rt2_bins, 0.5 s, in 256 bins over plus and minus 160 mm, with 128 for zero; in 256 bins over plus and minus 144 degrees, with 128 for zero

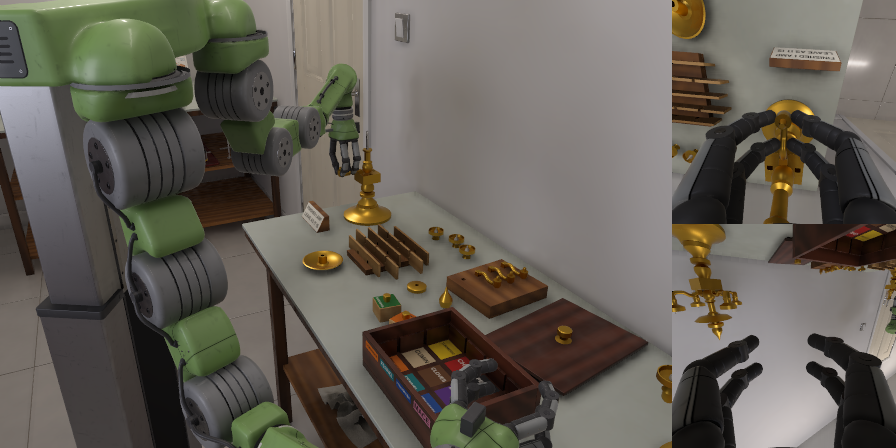R 544 -259 1005, 52 85 0, -85 52 0, 54, tips 18 -35 146, 18 35 147, -18 35 147, -18 -34 147. L 224 726 940, 4 -8 -100, -53 84 -9, 15, tips 19 15 146, 18 -16 146, -18 -11 146, -18 11 147. Base. Camera 406 -842 1495, -12 90 -42, 99 12 -2

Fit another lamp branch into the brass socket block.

0 128 128 128 128 128 128 146 128 128 128 128 128 128 128 128 128 128 128 128 142 114 161 128 128 131 190 128 135 128 128 121 128 128 119 128 128 138 127 128 128 128
